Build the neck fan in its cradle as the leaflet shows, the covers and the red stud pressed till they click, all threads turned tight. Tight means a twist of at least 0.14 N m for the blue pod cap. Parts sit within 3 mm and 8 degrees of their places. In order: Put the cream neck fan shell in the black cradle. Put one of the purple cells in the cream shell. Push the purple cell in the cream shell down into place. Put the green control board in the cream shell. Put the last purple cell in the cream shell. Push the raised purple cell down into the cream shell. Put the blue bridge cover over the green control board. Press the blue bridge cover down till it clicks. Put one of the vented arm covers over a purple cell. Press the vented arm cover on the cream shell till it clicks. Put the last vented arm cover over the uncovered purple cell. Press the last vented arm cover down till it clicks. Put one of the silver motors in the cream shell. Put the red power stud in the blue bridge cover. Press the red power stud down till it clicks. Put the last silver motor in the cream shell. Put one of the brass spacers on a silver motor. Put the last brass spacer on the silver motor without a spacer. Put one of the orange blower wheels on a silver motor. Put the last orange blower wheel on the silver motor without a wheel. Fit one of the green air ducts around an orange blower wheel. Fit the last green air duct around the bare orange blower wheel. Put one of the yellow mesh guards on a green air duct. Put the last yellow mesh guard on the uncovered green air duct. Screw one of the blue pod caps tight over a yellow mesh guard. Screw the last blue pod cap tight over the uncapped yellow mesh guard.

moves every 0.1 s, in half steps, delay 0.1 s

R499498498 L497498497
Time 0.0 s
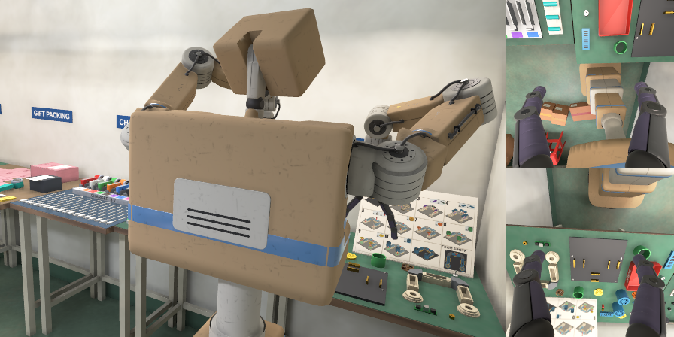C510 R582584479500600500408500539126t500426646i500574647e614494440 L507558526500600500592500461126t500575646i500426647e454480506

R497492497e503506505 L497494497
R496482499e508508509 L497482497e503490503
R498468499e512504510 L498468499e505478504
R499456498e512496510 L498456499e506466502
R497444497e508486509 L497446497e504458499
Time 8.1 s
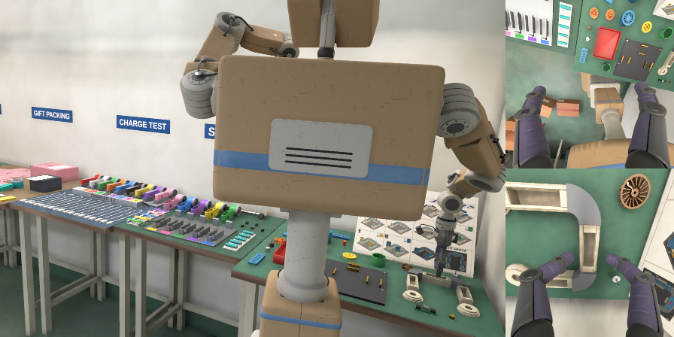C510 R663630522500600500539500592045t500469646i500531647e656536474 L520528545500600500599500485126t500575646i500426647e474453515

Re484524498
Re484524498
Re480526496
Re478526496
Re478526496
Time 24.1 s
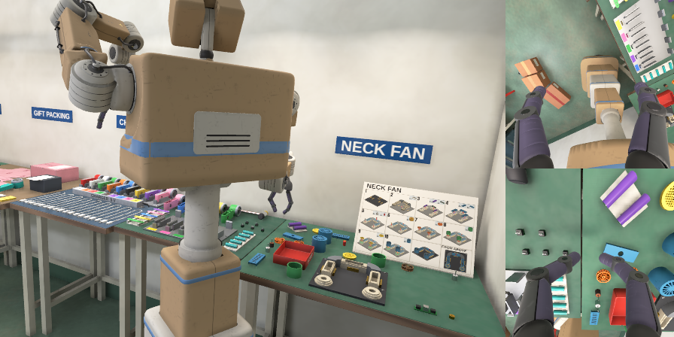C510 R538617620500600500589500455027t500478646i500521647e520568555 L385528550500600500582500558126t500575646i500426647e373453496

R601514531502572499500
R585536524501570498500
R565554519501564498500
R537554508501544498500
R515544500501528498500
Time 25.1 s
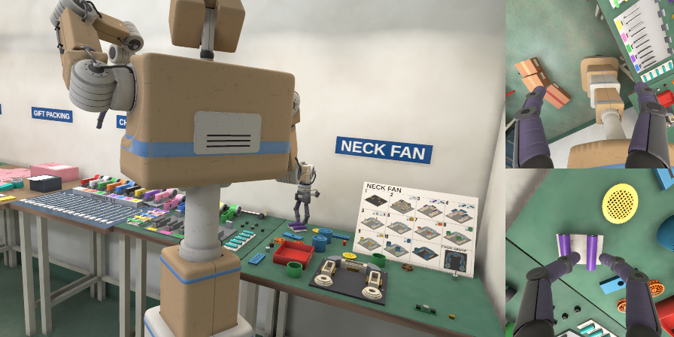C510 R561631628500600501539501408027t500478646i500521647e535562565 L385528549500600500582500558126t500575646i500426647e373453496

R494518490500498500500
R496522493
R497520495
R499512496
hold
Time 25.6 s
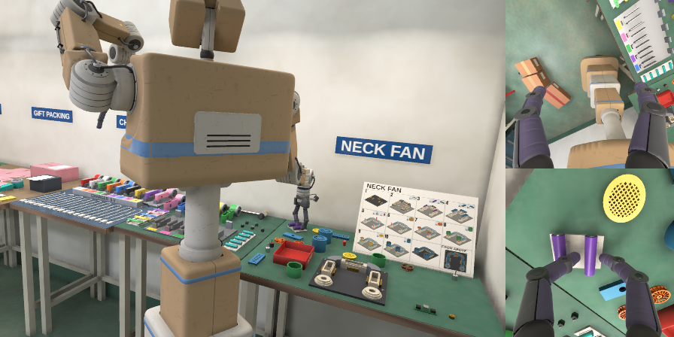C510 R560637627500600500539500408027t500478646i500521647e535562565 L385528550500600500582500558126t500575646i500426647e373453496

hold
Rt500505500i500495500
hold
Ri500495500
Rt500505500i500495500
Rt500502499i500496498
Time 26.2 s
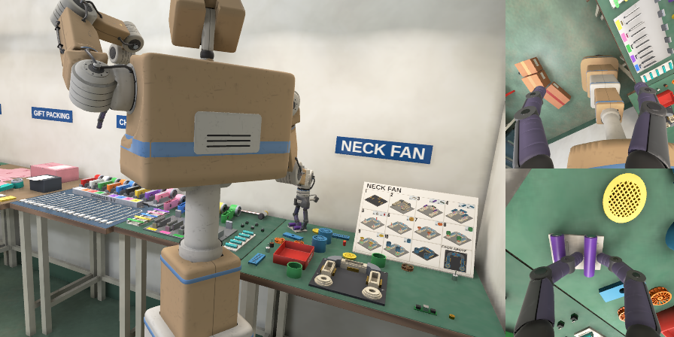C510 R560637626500600500539500408017t500483646i500517647e535562565 L385528550500600500582500558126t500575646i500426647e373453496

Rt500508497i500488495
Rt500513494i500480491
Rt500516493i500478490
hold
hold
R499484498
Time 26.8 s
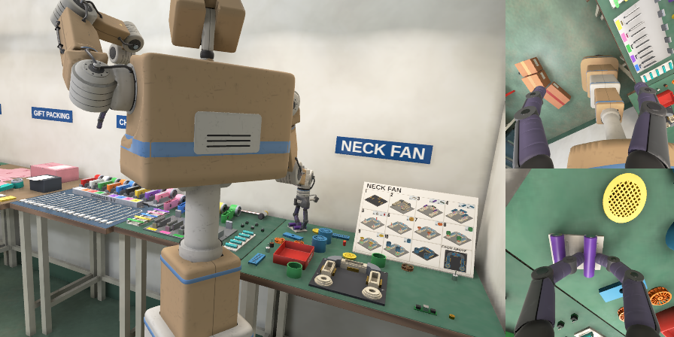C510 R560637626500600500539500408012t500485645i500514645e535562565 L385528550500600500582500558126t500575646i500426647e373453496

R499472498501496498500
R499460498501480498500
R495448495500460500500
R484434491499438502500
R466430486500424500500
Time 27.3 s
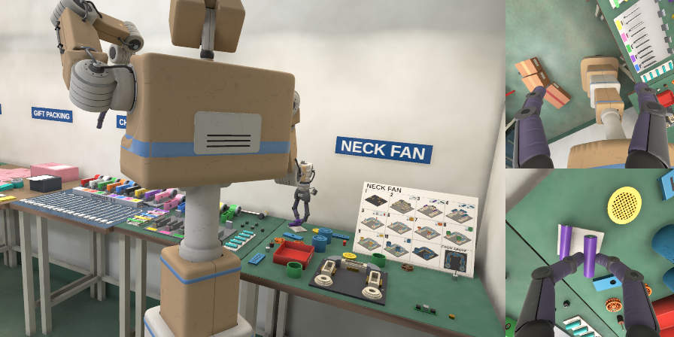C510 R560628626500600501557500418012t500485645i500514645e534563563 L385528550500600500582500558126t500575646i500426647e373453496

R445444480500416500500
R429468473498414499500
R430492474498424499500e458510486
R446506478499442502500
R468506487499466502500
